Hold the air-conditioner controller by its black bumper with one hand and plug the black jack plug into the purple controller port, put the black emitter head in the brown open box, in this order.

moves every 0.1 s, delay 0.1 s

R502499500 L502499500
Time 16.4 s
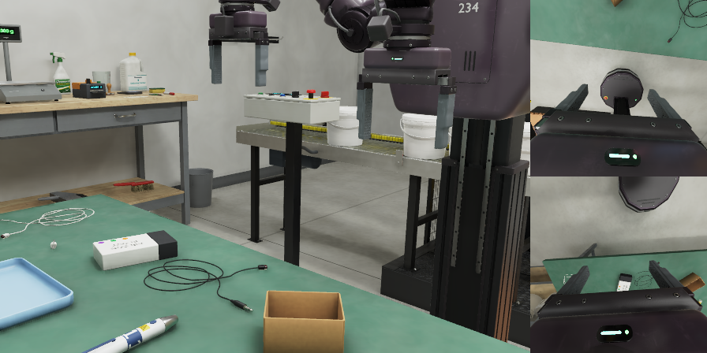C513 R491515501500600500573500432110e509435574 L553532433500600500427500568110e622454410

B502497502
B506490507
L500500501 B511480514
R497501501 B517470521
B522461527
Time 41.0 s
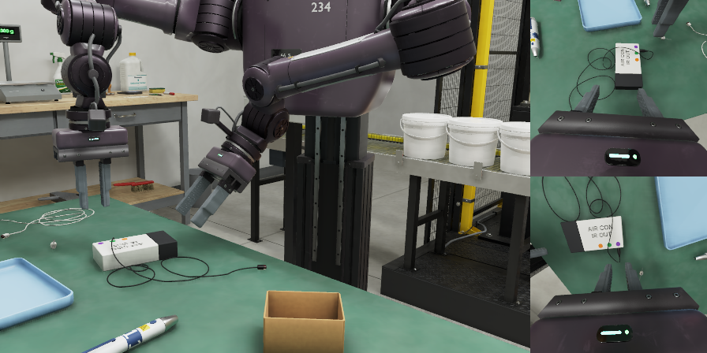C513 R432561459499600499414499449024e405469524 L475569457447580472458503591059e561494421

R500481503 L546504478510511470489e524481492
R500487502 L547505479511511470500e514474495
R501493501 L545505481511511471494e504466499
R501497501 L537504484509509476500e497470501
L529506487507507482500e493477503
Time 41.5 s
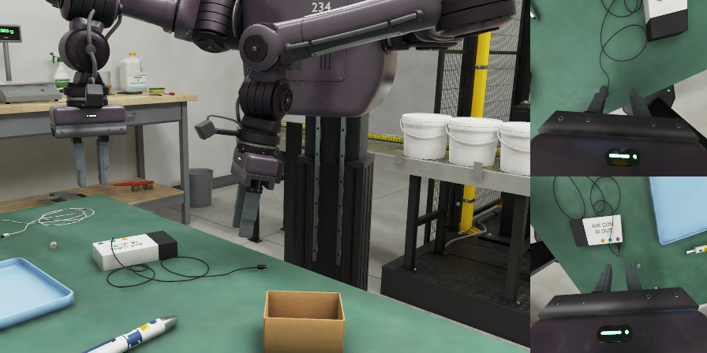C513 R432555460500600500414500449024e405467526 L500572445494600497480501598042e568480420

Re501497497 L520512491504504489500e494490503
L511515494
L506513498
L503508499
hold
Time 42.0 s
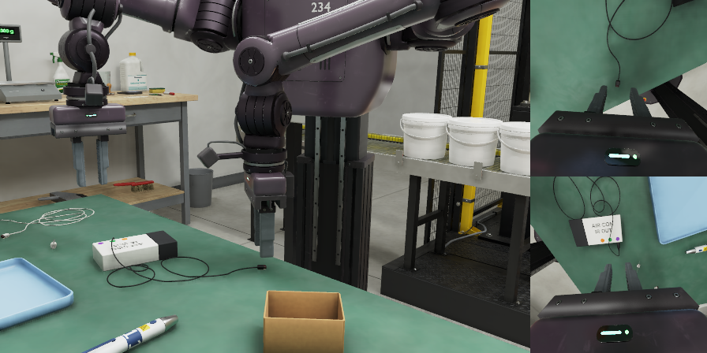C513 R432555460499600500414499449024e406466526 L504578443500600500482500598042e567479420

hold
hold
hold
L501509501500502501488
L500518500500504501484
L500517500500503500500
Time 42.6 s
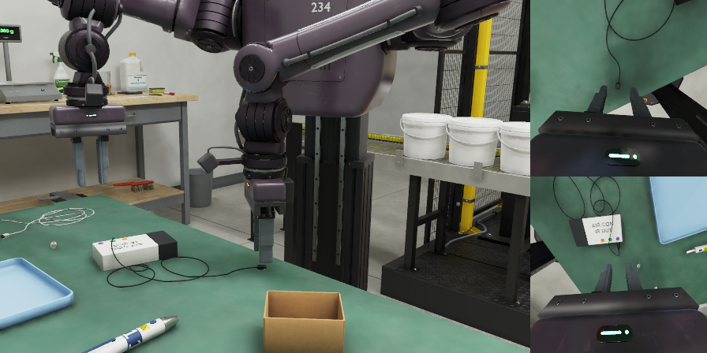C513 R432555460500600500414500449024e406466526 L504582443500600500485500599038e566481420

L500509500500502500500
L501504501
hold
hold
L502499501500500500474
hold
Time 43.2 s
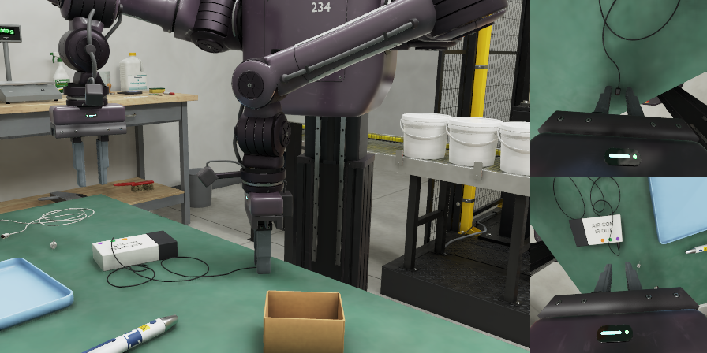C513 R432555460500600500414500449024e406466526 L503585443500600500486500599026e565483420

L501499500
hold
hold
hold
hold
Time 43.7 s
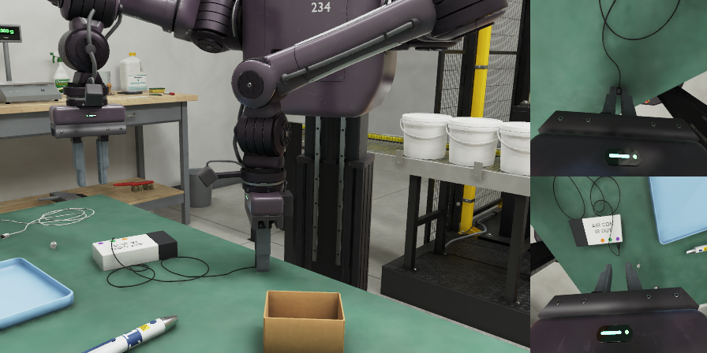C513 R432555460500600500414500449024e406466526 L503585443500600500486500599008e565483420

hold
L501487501
L501473500
L502462497e507474501
L504458493500502500500e507462504
L507467478500509500500e513467504
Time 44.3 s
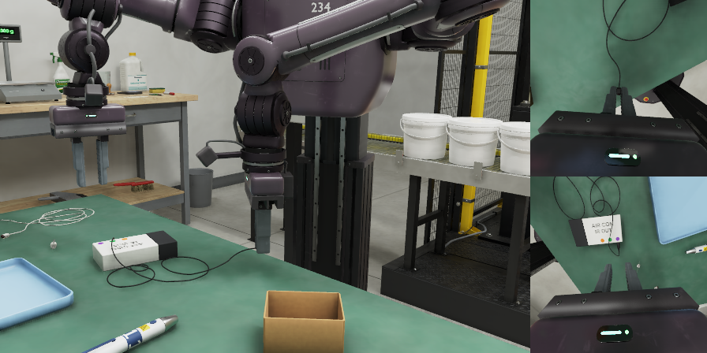C513 R432555460500600500414500449024e406466526 L503572442500600500487500599008e568472421

L510481463500516500500e517481502
L512492454500519500500e519490500
L513497451500520500500e514495500
L513500452500520500500e512501499
L512500453499520500500
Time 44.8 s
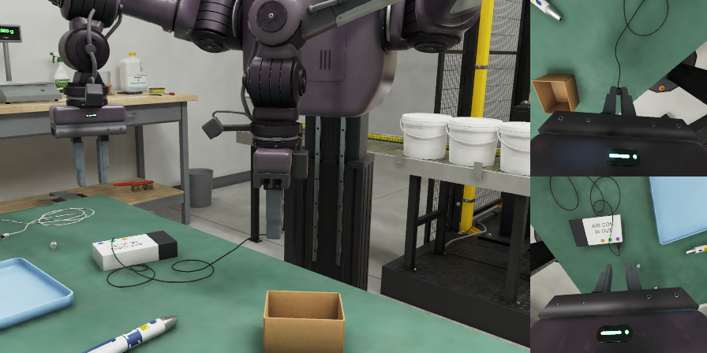C513 R432555460500600500414500449024e406466526 L509565420500600500518500598008e578466421

L513500453499520500500
L512500454499520500500
L511503459499518500500
L509505466499514500500
L508505474500511500500
